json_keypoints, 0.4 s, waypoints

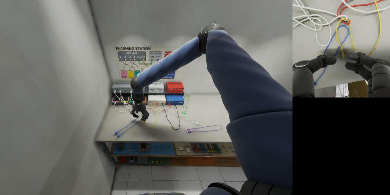R 679 -42 65, -1 0 -100, -44 -90 1, 24, tips 0 -24 159, 15 23 160, -15 22 160. Base. Camera 142 -17 754, 75 -11 -65, -15 -99 0
{"arm": {"points": [679.9, -41.9, 185.0, 688.9, -22.8, 64.9, 669.6, -62.0, 65.2], "thumb": [0.0, -23.9, 158.7], "index": [15.2, 22.6, 159.7], "middle": [-15.2, 22.0, 160.1]}, "base": [0.0, 0.0, 0.000]}

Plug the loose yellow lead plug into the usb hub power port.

{"arm": {"points": [680.4, -47.6, 165.2, 682.0, -26.5, 45.1, 676.5, -69.5, 45.3], "thumb": [0.0, -24.0, 158.6], "index": [15.2, 21.8, 159.6], "middle": [-15.2, 21.6, 160.3]}}
